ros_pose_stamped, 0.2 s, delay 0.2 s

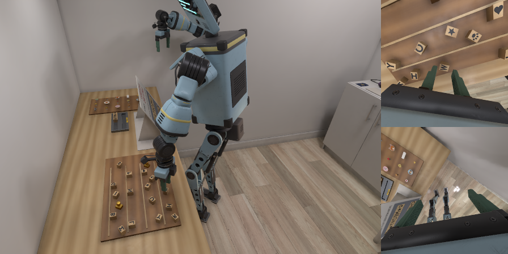R 480 -185 357, 0 0 -100, 0 -100 0, 110. L -89 644 61, -1 0 -100, 20 -98 0, 36. Base. Camera -521 1237 849, 39 -73 -56, -87 -49 2
right_pose: {position: {x: 0.4803, y: -0.1847, z: 0.3568}, orientation: {x: -1.000, y: 0.000, z: 0.000, w: 0.001}}
right_gripper: {position: 0.1100}
left_pose: {position: {x: -0.0893, y: 0.6443, z: 0.0605}, orientation: {x: -0.995, y: -0.103, z: 0.003, w: 0.002}}
left_gripper: {position: 0.0361}
base: {forward: 0.0000, left: 0.0000, turn_left: 0.000}

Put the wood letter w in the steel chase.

right_pose: {position: {x: 0.4804, y: -0.1846, z: 0.3567}, orientation: {x: -1.000, y: 0.000, z: 0.000, w: 0.001}}
left_pose: {position: {x: -0.0928, y: 0.6458, z: 0.0416}, orientation: {x: -0.995, y: -0.098, z: 0.003, w: 0.002}}
